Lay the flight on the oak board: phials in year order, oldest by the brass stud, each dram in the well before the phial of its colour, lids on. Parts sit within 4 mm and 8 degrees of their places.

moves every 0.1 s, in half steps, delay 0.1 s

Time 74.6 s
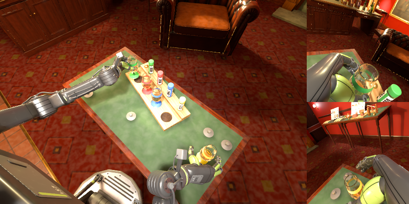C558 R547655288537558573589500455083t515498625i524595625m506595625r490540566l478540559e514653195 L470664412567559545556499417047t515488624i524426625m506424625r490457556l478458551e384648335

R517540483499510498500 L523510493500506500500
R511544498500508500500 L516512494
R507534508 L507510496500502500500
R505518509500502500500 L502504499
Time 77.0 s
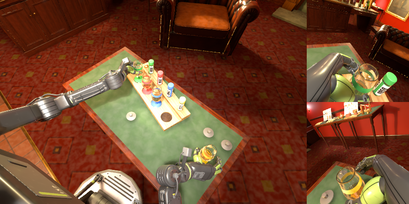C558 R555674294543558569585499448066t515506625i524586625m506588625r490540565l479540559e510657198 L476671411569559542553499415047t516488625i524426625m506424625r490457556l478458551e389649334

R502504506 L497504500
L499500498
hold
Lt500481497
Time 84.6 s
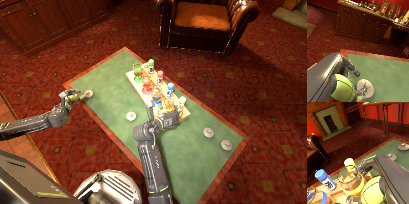C558 R518667346502561580600501496047t515513625i524574625m506576625r490543556l478542551e507663238 L401686379550557565580499440016t515475624i515430625m506457575r490460566l478461559e328653303

R500512497 L517522520503498500500t500498500i500502500m500500499r500499500l501500500
R500518497 L515518514t501493499i501507499m500500498r500500498l501500499
R497514497 L509510511500500500500t500505501i500498501m500500501r500500501l500500501
R499510496 L505504506
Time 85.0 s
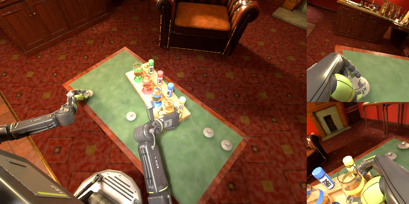C558 R518671346503561579600500497047t515513625i524574625m506576625r490543556l478542551e506663237 L405691383549557566580500441008t515469623i516435625m506457573r490460565l479461559e334657303

R500504497 Li499496501
L502500499
hold
hold
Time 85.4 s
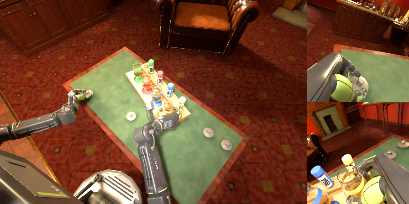C558 R518672346503561579600500496048t515513625i524574625m506576625r490543556l478542551e505663236 L405692384549557566580499440016t515475624i515432626m506457574r490460566l479461560e335657304

hold
hold
Rt501510499i499496499m500495499 Lt500495500i500506500
Rt500499500i500499500m500499500
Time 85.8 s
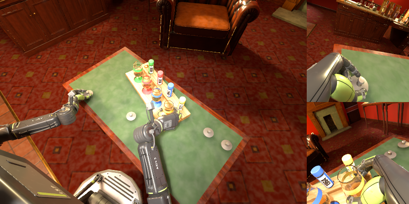C558 R518672346503561579600500496048t515513625i524574625m506576625r490543556l478542551e506663236 L406692384549557566580499440016t515475624i515432626m506457574r490460566l479461560e335657304

Rt500498500i500502500m500502500 Lt500495500i500506500
Rt500496500i500504500m500504500 Lt500496500i501506500
Rt500492500i500513500m500512500r500499502l500499501 Lt500496500i501506500
Rt500489499i500515500m500514500r500497503l501498505 Lt500496500i501507500
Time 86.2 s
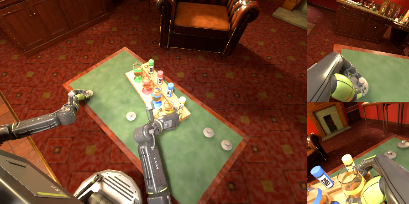C558 R518672346503561579600500496054t515509625i524577625m506579625r490543556l478542551e506663236 L406692384549557566580499440006t515469624i516440626m506457574r490460566l479461560e335657304

Rt500495500i500511500m500510500r500499505l500499503 Lt500499500i500503499
Rm500504500r500499503l501499505 Lt500493498i501508497m500500499r500500499l500500499
Rr500501505l501499504 Lt501487495i502514494m500500497r500500497l501500497
Rt500501500r500499505 Lt502482494i503517493
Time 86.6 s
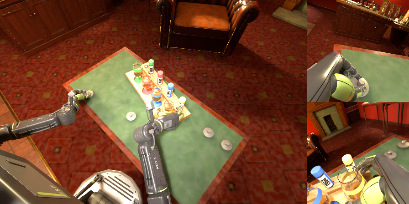C558 R518672346503561579600500496074t515502625i524590625m506591625r490541561l478540556e506663236 L406692384549557566580499440004t515468625i516442626m507457574r490460566l479461559e335657304

R500494494l500499502 L499494498m500500497r500500497
R499488487r500500502l500500501 L499486498t501485495i502514495m500500497r500500497l501500498
R500478473r500500501l500500501 L500474497t501491497i501509497m500500497l501500498
R501464459r500500501 L500462497t501492498i501507498m500500497r500500497l500500498e492490512
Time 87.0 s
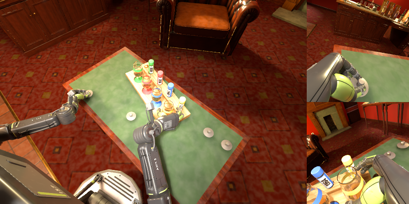C558 R518670345503561579600500497073t515503625i524590625m506591625r490540565l479539559e506663236 L405690384549557566580499440003t515467624i516443625m507456570r490460562l479461556e335657304

R500454449 L500452497m500500497r500500497l500500498e490486516
R499452448 L500450497m500500497l500500498
R500460455 L502456499t501492498m500500497r500499498l500499498
R499474469 L502470499
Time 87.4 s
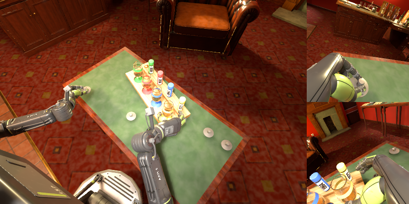C558 R518661334503561579600500496073t515503625i524590625m506591625r490540566l479539559e509662229 L405681384549557566580499440003t515468624i516442626m507456566r490460559l479461553e333655306

R501484483 L500482500
Re509494495 Lm500499499r499499499l500499499
R500498497
R499498498 L500498497
